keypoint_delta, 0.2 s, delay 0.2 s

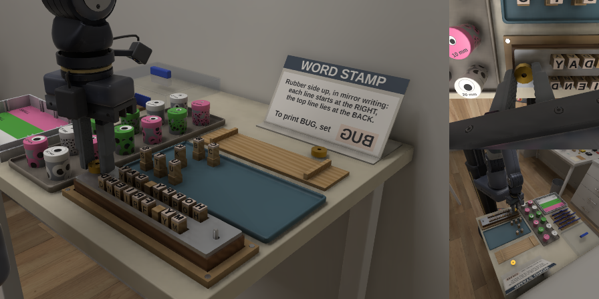R -172 286 585, 0 100 0, 90 0 -44, 23. Base. Camera 333, 0 41 91, 100 -1 0

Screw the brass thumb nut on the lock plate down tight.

R500500501482501480520501518 B500500500
